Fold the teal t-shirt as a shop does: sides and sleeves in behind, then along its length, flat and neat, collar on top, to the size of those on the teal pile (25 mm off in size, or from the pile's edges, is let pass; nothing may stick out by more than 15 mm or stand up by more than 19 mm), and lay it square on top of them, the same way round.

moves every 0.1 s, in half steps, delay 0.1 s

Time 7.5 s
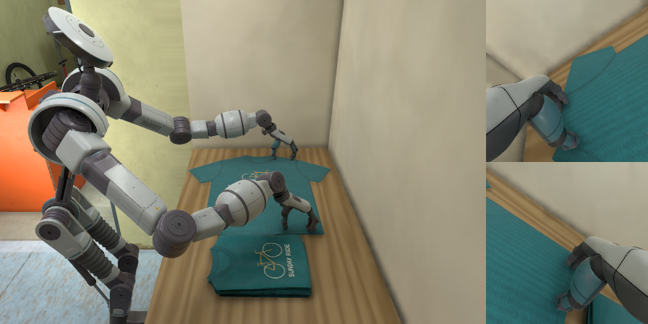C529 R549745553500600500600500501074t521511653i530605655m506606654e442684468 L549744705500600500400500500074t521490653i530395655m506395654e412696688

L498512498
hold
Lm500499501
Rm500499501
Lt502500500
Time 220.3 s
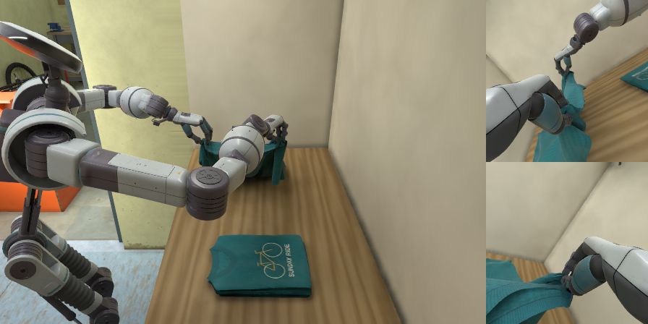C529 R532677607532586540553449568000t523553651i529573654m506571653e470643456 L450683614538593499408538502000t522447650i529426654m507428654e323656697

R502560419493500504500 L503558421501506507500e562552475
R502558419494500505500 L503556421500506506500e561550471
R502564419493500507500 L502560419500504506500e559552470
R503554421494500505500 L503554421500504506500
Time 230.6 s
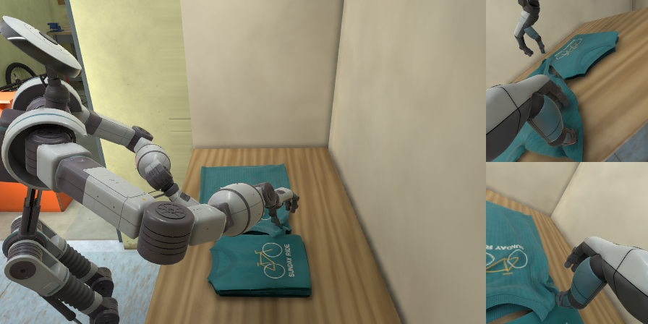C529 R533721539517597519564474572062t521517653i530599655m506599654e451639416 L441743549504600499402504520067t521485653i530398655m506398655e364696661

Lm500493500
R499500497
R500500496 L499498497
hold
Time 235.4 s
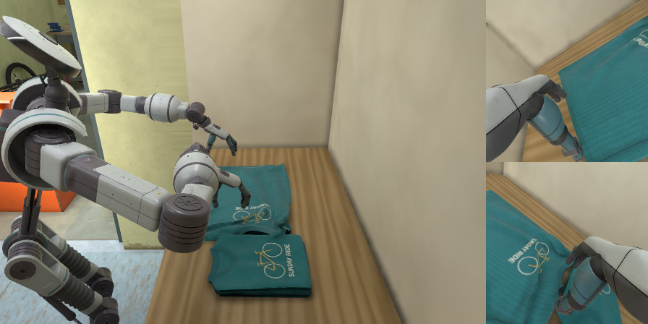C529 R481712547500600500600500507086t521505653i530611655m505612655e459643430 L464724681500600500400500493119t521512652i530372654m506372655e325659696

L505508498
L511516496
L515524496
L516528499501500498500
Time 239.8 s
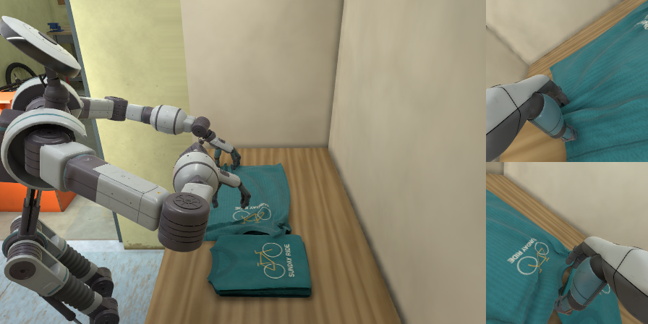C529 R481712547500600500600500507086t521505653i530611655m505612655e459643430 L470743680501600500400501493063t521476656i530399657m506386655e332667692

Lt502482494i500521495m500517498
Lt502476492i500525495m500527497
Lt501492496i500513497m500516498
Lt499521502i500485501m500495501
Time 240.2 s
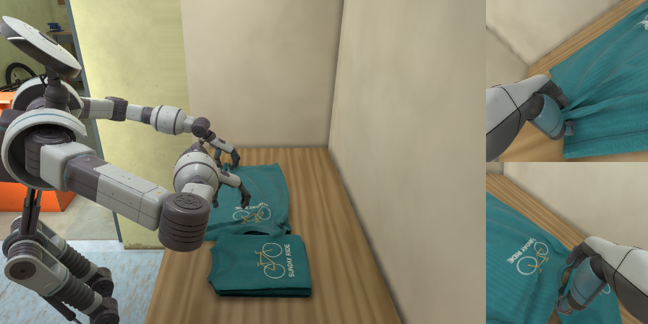C529 R481712547500600500600500507086t521505653i530611655m505612655e459643430 L470744680501600500400501493021t523455650i530420653m506407653e332667692

Lt498539504i500470502m500481502
Lt499535503i500470502m500480502
Lt499526500i500477499m500485500
Lt500517499i500486499m500490500
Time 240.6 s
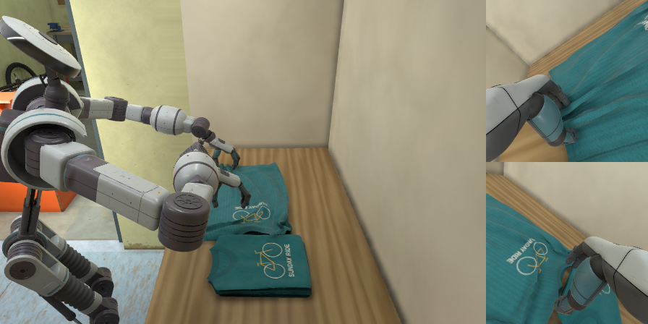C529 R481712547500600500600500507086t521505653i530611655m505612655e459642430 L470744680502600500400502493077t521489653i530392655m506392654e332667692

Lt500511499
Lt500498500i500501500m500501500
Lt500493501i500507501m500505501
hold
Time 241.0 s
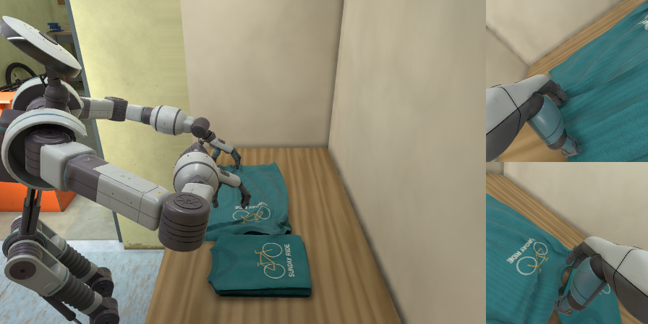C529 R481712547500600500600500507086t521505653i530611655m505612655e459642430 L470744680502600500400502493095t521500653i530383654m506386654e332667692

Lt500493500i500507500m500505500
Lt500495500i500505500m500504500
Li500504500
Lt500493500i500504500m500503500
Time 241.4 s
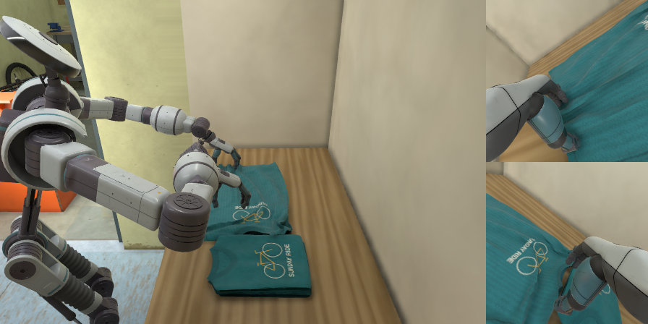C529 R481712547500600500600500507086t521505653i530611655m505612655e459642430 L470744680502600500400502493082t521493653i530391654m506391654e332667692

Lt501484500i500510500m500506500
Lt502475499i500515500m500509500
Lt502471497i500519499m500512499
Lt501481497m500511499
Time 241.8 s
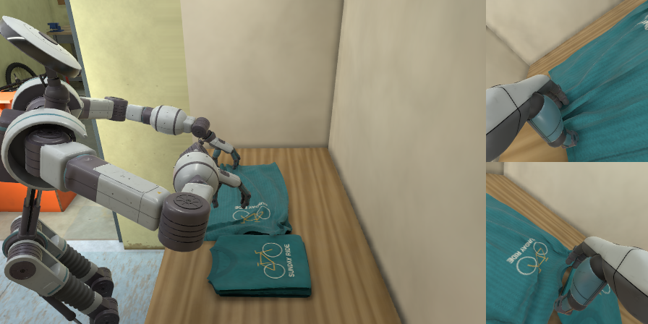C529 R481712547500600500600500507086t521505653i530611655m505612655e459642430 L470744680501600500400501493056t522477653i530403655m506398654e332667692

Lt500492498m500508499
Lt499505501i500499500m500502500
Lt499515503i500491501m500496501
Lt499520502i500488501m500492501
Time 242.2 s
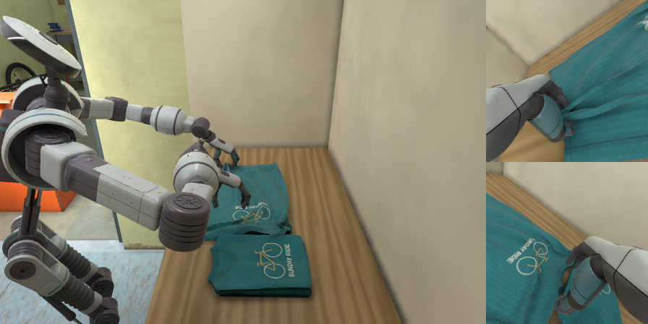C529 R481712547500600500600500507086t521505653i530611655m505612655e459642430 L470744680502600500400502493036t522466651i530412654m506407653e332667692

Lt499518502i500488501
Lt499515501i500491500m500494501
Lt500511500i500494500
Lt500508500m499497501
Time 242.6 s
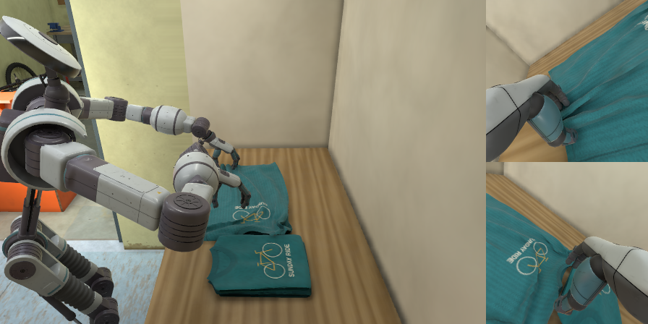C529 R481712547500600500600500507086t521505653i530611655m505612655e459642430 L470744680501600500400501493065t521484653i530399655m506399654e332667692

Lt500499500i500501500m500501500
Li500501500m499500500
Lt501485499i500507499m500504499
Lt502475497i500514499m500507499
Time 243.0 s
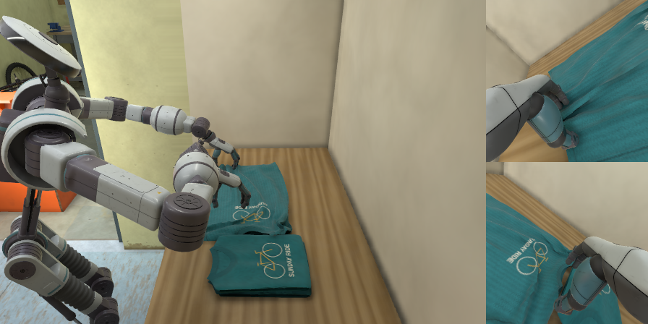C529 R481712547500600500600500507086t521505653i530611655m505612655e459642430 L470744680501600500400501493068t521487653i530398655m506399654e332667692

Lt503467494i500519498m501510498
Lt502474495i500516498m500510499
Lt500489498m500509500
Lt499501502i500503500
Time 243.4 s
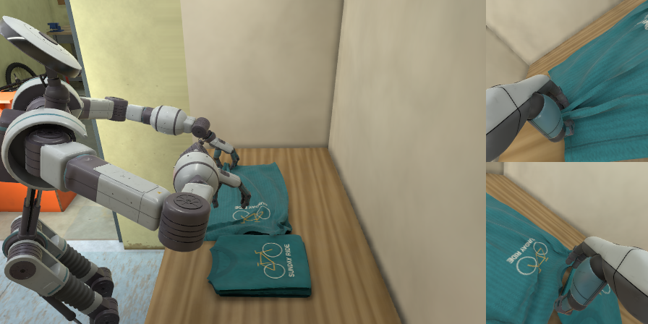C529 R481712547500600500600500507086t521505653i530611655m505612655e459643430 L470744680501600500400501493021t524455648i529417652m506410652e332667692

Lt499506503i500500501
Lt499509503i500497502m500500501
Lt499513502i500493501m500497501
Lt499515502i500491501m500495501
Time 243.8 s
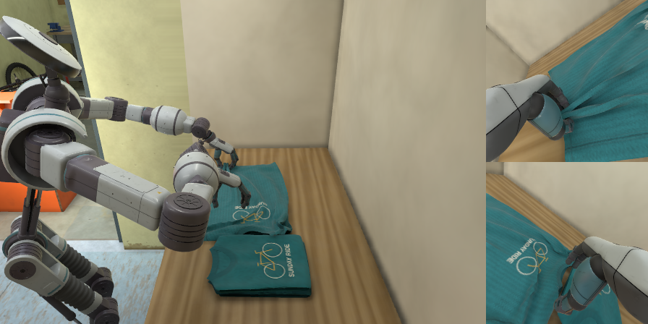C529 R481712547500600500600500507086t521505653i530611655m505612655e459642430 L470744680502600500400502493025t522461651i529417653m506414653e332667692

Lt499514502i500492501m500495501
Lt499512501i500494501m500496501
Lt500509501m500497501
Lt500507501i501497501
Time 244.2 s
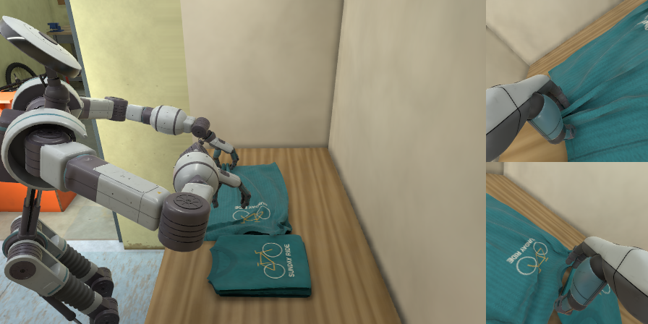C529 R481712547500600500600500507086t521505653i530611655m505612655e459642430 L470744680501600500400501493045t521475653i529409654m506409654e332667692

Lt500499500i500501500m500501500
Lt501494500i500503500
Lt501483497i500510498m500505499
Lt502474494i500515497m500508498
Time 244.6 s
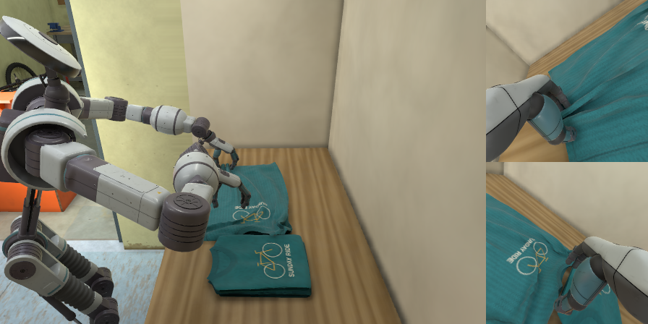C529 R481712547500600500600500507086t521505653i530611655m505612655e459643430 L470744680501600500400501493042t521473653i530411654m506410654e332667692

Lt502471492i500518495m500510497
Lt502478493i500514496m500509498
Lt501489497i500509498m500506499
Lt501492499i500508499m500505500
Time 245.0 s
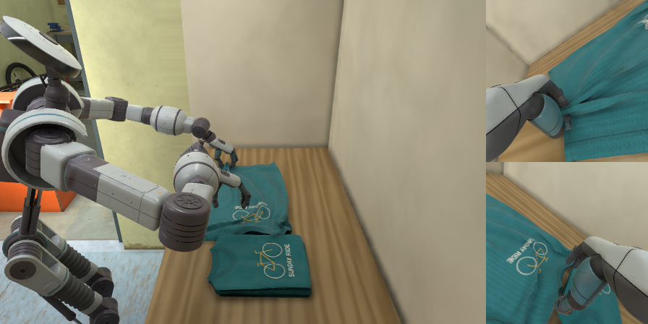C529 R481712547500600500600500507086t521505653i530611655m505612655e459643430 L470744680501600500400501493006t523449647i530425651m506420652e332667692

Lm500505500
Lt501488496i499511497m500506499
Lt500489497m500507499
Lt501486495i500514496m500507498
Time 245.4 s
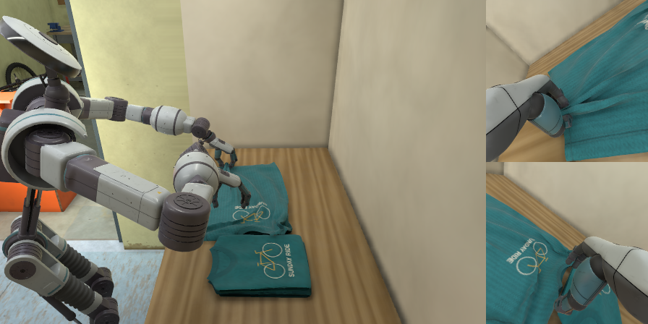C529 R481712547500600500600500507086t521505653i530611655m505612655e459642430 L470744680501600500400501493004t523449649i529425653m506424653e332667692

hold
Lt501484494i500516495m501508498
hold
hold
Lt501482493i499517494m500508497
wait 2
Lt501481493
Lm501508497
hold
Lt501481492i500518493
Lm500509497
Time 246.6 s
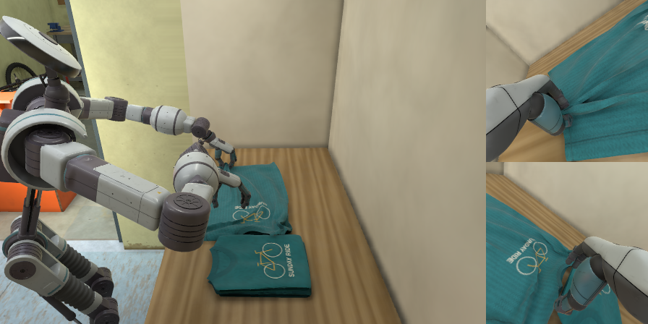C529 R481712547500600500600500507086t521505653i530611655m505612655e459642430 L470744680501600500400501493003t523449650i529425654m506426654e332667692

R499502502 L499502506
R498504508 L500498513
R497508512500502500500 L501494525i500519493
R495510515 L502490532501502503500t501480492
R493514519500502500500 L504490539
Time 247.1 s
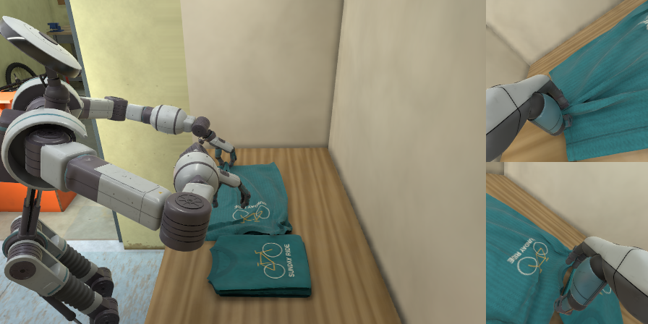C529 R480713549500600500600500506086t521505653i530611655m505612655e460644432 L470743683501600500400501493002t523449650i529425654m506427654e332666692

R493514523500502500500 L505494545500502500500m501509496
R492516525500502500500 L505498551500502500500i500520493
R492516527500502500500 L506498554500504500500
R489516528e513506533 L506500554
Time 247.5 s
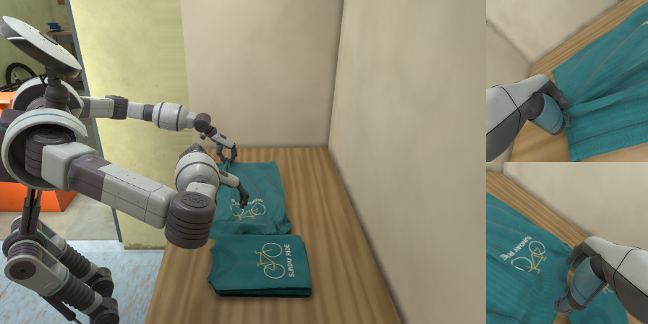C529 R479716554500600500600500505086t521505653i530611655m505612655e463647439 L471742693500600500400500495002t523449651i529425654m506427654e333665692

R490516526e511508532 L505502551t501479491m500510496
R492512525e509512528 L503502546500502500500
R492512523500502500500e508512526 L503500541
R493508519 L504498533
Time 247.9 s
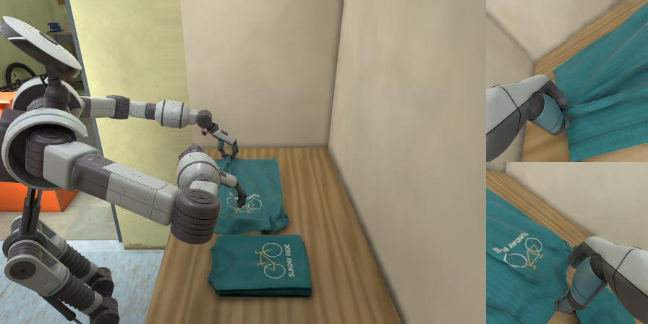C529 R477719560500600500600500505086t521505653i530611655m505612655e465649445 L472742704500600499400500497002t523449651i529426654m506427654e336665692

R496508514 L503500526
R498506508 L501502516i501520492
L501500507
R500500500
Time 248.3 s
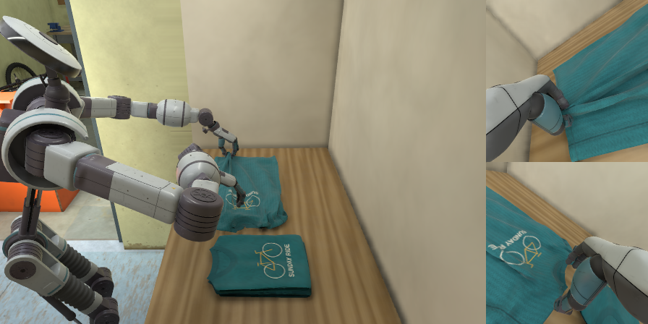C529 R476720562500600499600500504086t521505653i530611655m505612655e466650448 L473742709500600499400500497002t524449651i530426655m506427654e337665691

Lt501478491
hold
L500500500500502500500
hold
